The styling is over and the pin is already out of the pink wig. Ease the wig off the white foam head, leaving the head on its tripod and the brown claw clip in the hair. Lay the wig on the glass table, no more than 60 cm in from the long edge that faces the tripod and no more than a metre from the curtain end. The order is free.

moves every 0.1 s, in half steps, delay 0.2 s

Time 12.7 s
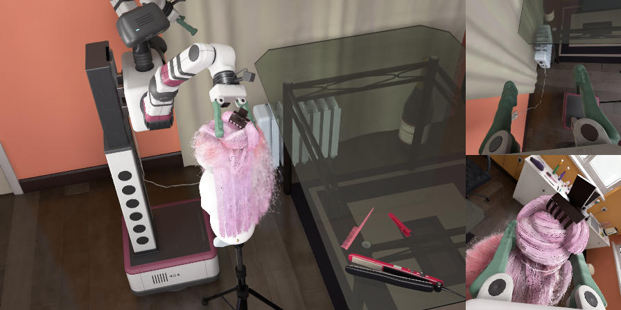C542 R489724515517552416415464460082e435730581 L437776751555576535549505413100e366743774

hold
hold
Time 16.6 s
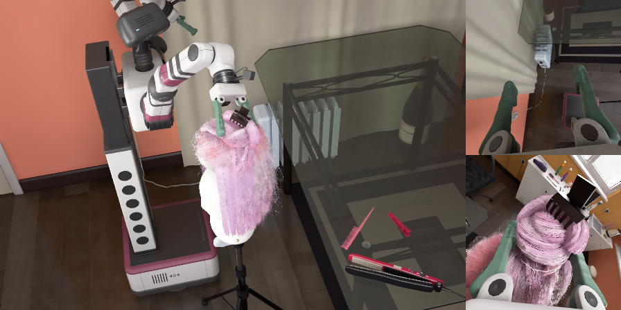C542 R490724517521553418416466457082e434730581 L437776751555576535549505413100e366743774

R527498547509472484500
R529500554509470484500
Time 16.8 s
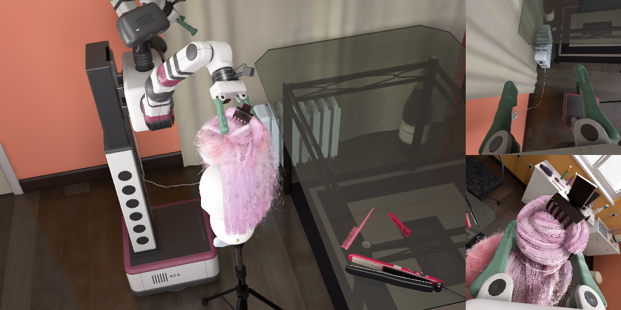C542 R492724521529553421418470450082e432729580 L437776751555576535549505413100e366743774

R529502558511470485500
R529506558511470485500
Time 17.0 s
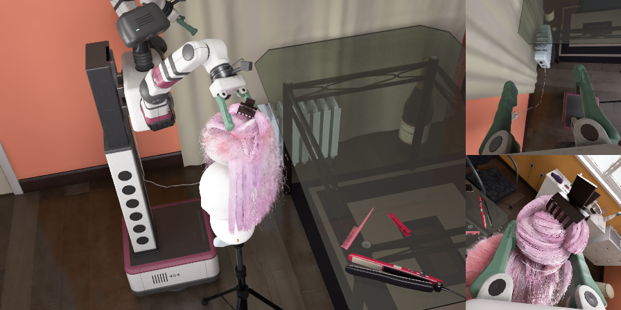C542 R495724526541554426423477441082e428730579 L437776751555576535549505413100e366743774

R531510561511468485500
R531514561513468487500
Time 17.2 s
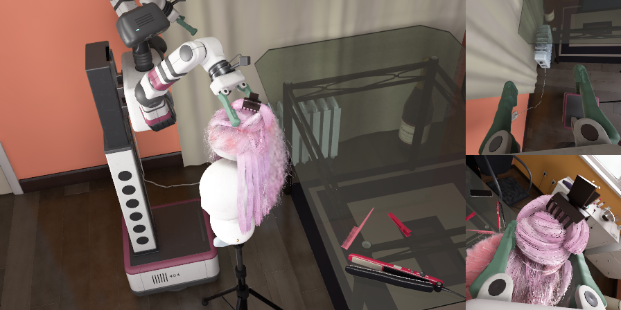C542 R498724531549554432428482433082e425731577 L437776751555576535549505413100e366743774

R531518561515470488500
R532524563515468488500
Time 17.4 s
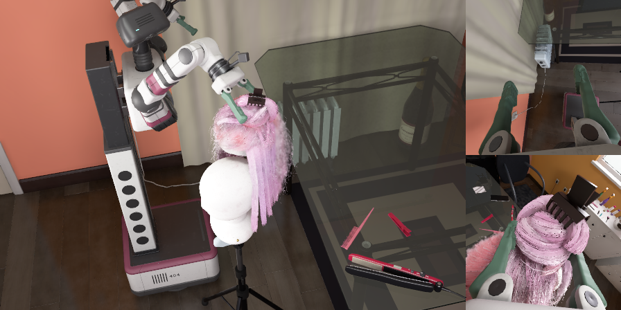C542 R501725538561553441435489424082e422734573 L437776751555576535549505413100e366743774

R535530566512468489500
R539536568513468492500
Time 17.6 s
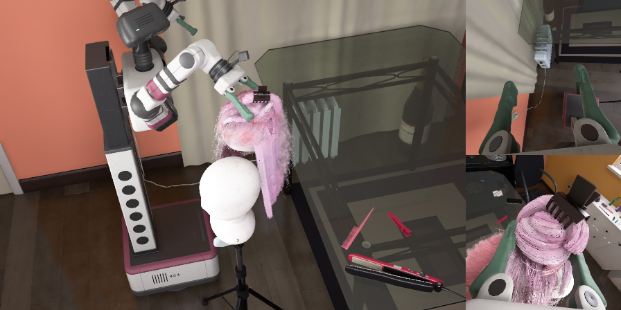C542 R506728546571553454447498415082e422737570 L437776751555576535549505413100e366743774

R542542571515468492500
R547546574515468492500
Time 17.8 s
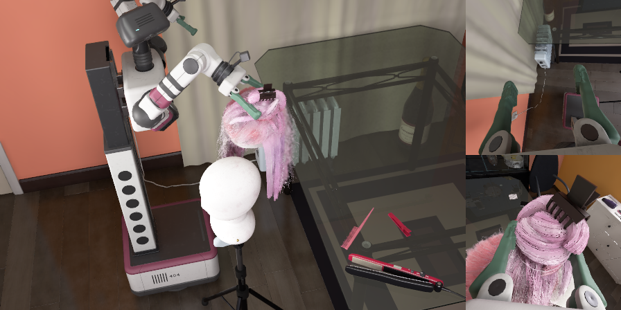C542 R508730552577551462455502411082e423742566 L437776751555576535549505413100e366743774

R552546578515470494500
R555546581511472497500e564552490
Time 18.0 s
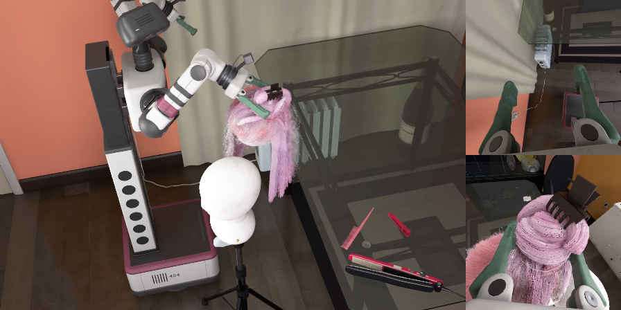C542 R513735560583551475466508406082e427748562 L437776751556576535548505413100e366744774

R555542583511472497500e575556497
R554538585511474499500
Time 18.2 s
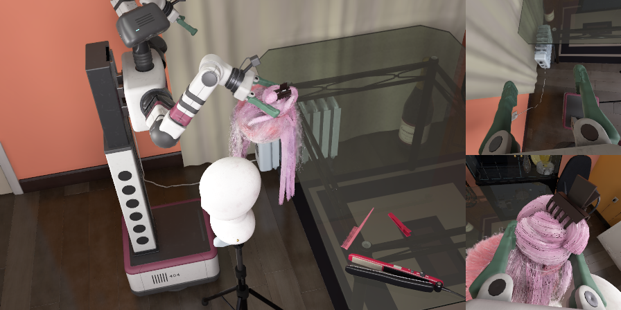C542 R521742571586550490480515403082e434755559 L437776751555576535548505413100e366744774

R554538585510476501500
R556536586510478501500
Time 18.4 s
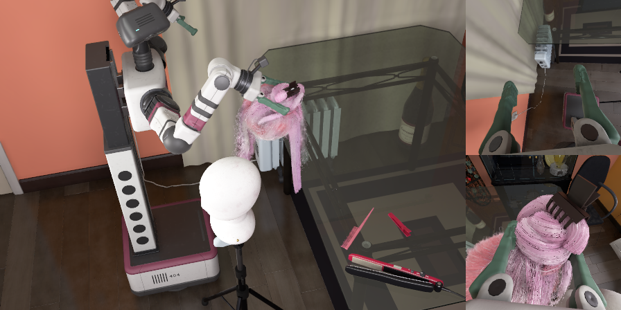C542 R527746580587549502491519402082e443762558 L437776751556576535549505413100e366744774

R556532586510480501500
R555530590509482503500
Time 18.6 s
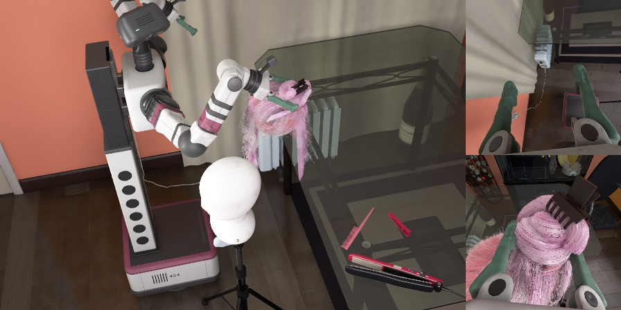C542 R533751590586549511500523403082e453768561 L437776751556576535549505413100e366744774

R553528589508484503500
R550528590508486503500
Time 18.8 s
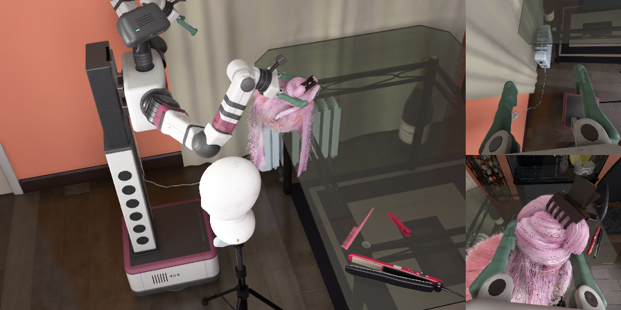C542 R539754600585550519507526404082e463773565 L437776751555575535549505413100e365744774

R548526592508486503500
R548526592507486504500
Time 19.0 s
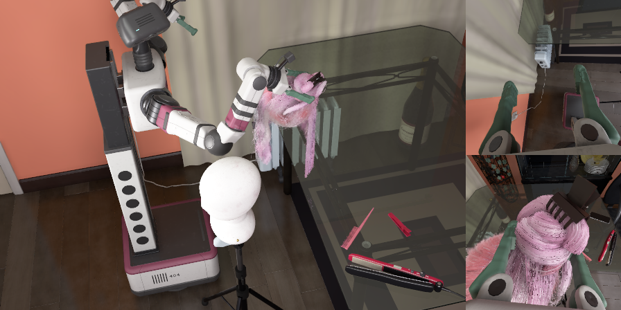C542 R544757608583550524511528405082e471777572 L437776751555575535549505413100e365744774

R546526591507486504500
R543526592506488502500
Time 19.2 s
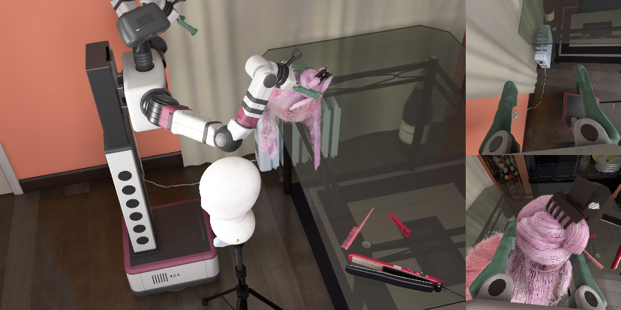C542 R551761621580550531517531406082e479781579 L437776751555575535549505413100e365744774

R543526594506490502500
R541524593507490504500
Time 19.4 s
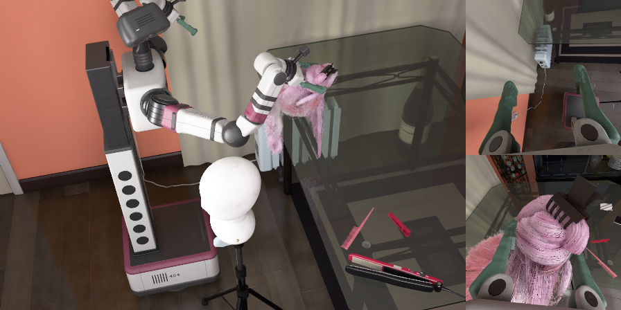C542 R555763629578551535520533408082e484783587 L437776751555576535549505413100e365743774

R536524594505490504500
R534526595506492502500
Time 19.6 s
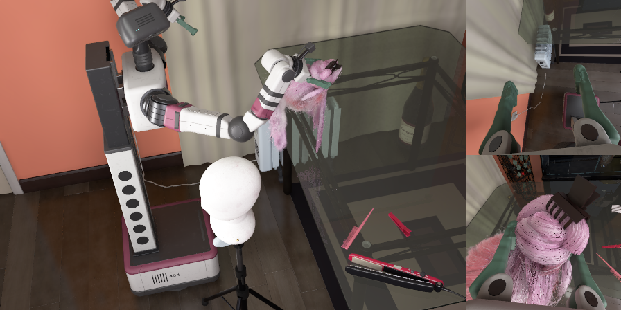C542 R561767642576551541524536410082e489785596 L437776751555576535549505413100e365743774

R532526595506492502500
R530526594505492504500
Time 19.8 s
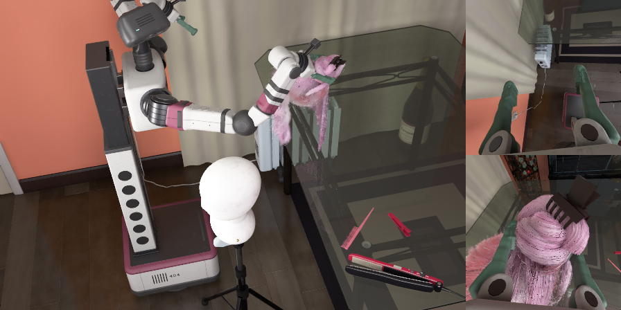C542 R565770653573552544527537411082e492786604 L437776751555576535549505413100e365743774

R527528595506494502500
R525528597506494502500
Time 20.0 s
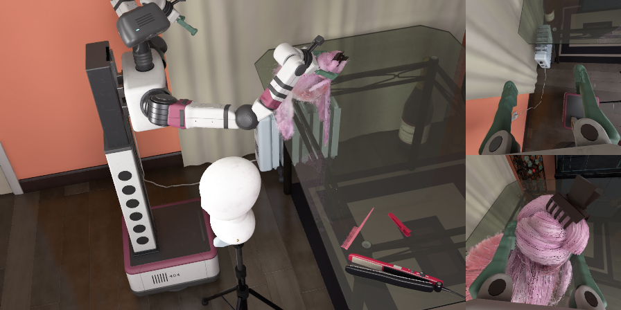C542 R567772661572552547529539412082e493787613 L437776751555576535549505413100e365743774

R521530595504494501500
R515534583504496501500
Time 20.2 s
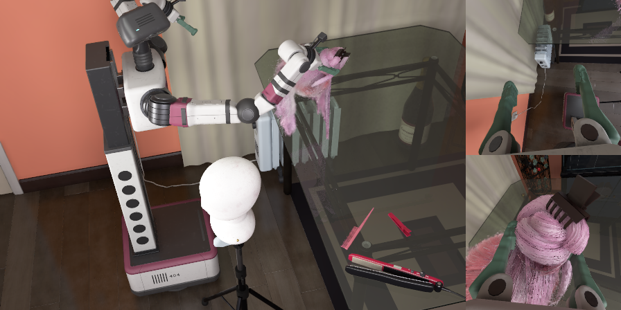C542 R571776675569552550531541414082e494786621 L437776751555576535549505413100e365743774

R512538565
R516544535504502499500
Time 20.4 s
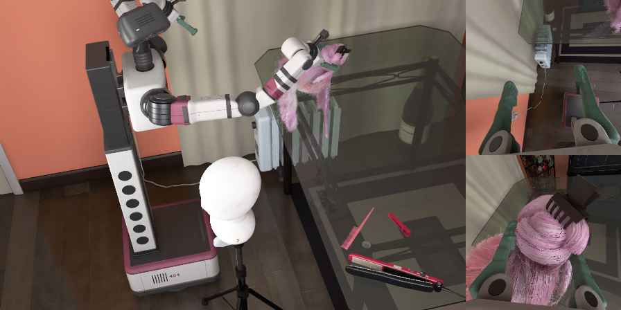C542 R573780686568552552533542415082e494785629 L437776751555576535549505413100e365743774

R517548506504506499500
R519554475502508501500
